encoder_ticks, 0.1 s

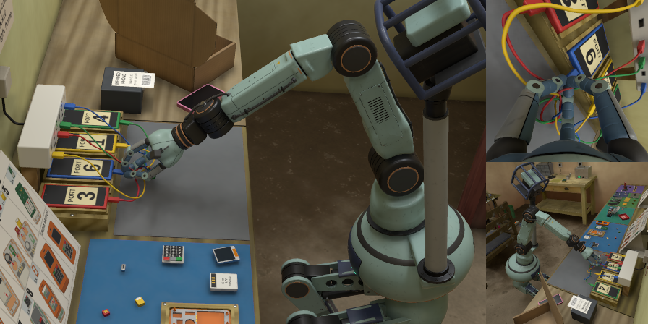R joints -6 8 106 -81 3 142, 654 53 50, 78 4 -62, 36 -85 39, 0, tips 0 -8 147, 6 4 144, -7 6 147. Torso joints 20. Base. Camera 556 1529 1227, -9 -79 -61, -99 5 9
1984,2144,3251,1123,2078,3664,0,0,-8,147,6,4,144,-7,6,147,20,0,0,2048

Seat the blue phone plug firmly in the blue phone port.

1983,2142,3254,1073,2079,3714,18,0,-19,146,17,9,146,-17,9,147,20,0,0,2048
